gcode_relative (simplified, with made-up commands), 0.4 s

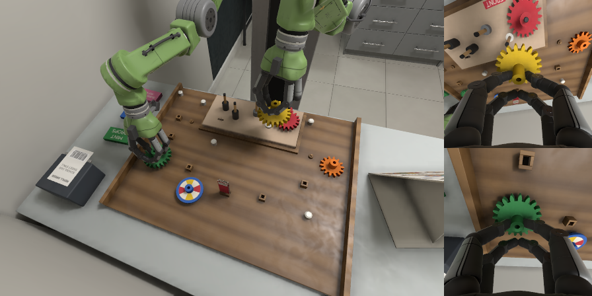R 614 -237 56, 26 4 -96, -13 99 0, 16, tips 18 -17 146, 18 15 146, -18 7 143, -18 -7 143. L 444 65 175, 26 -8 -96, 30 95 0, 15, tips 19 16 146, 18 -15 146, -18 -6 143, -18 6 143. Base. Camera 838 122 596, -48 -26 -84, -35 93 -9

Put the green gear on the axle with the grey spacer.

T1 G91 G1 X0.0 Y0.0 Z0.0 A0.0 B0.0 C0.0 S1.2
T2 G91 G1 X-28.0 Y-10.2 Z-2.6 A-0.4 B-0.1 C-1.0 S0.8
